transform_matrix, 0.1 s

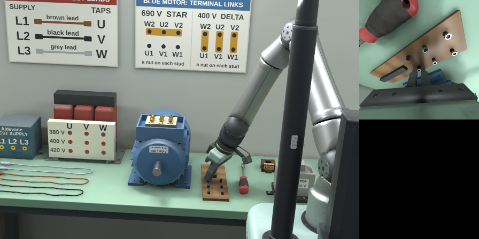R 426 323 31, 19 35 -92, -88 47 0, 9. Camera -1182 352 800, 94 5 -34, 6 -100 4
matrix: -0.435 -0.881 0.188 0.426 -0.806 0.473 0.354 0.323 -0.401 0.003 -0.916 0.031; gripper: 0.009

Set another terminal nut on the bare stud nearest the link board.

matrix: -0.435 -0.881 0.188 0.427 -0.806 0.474 0.354 0.324 -0.401 0.002 -0.916 0.042; gripper: 0.000
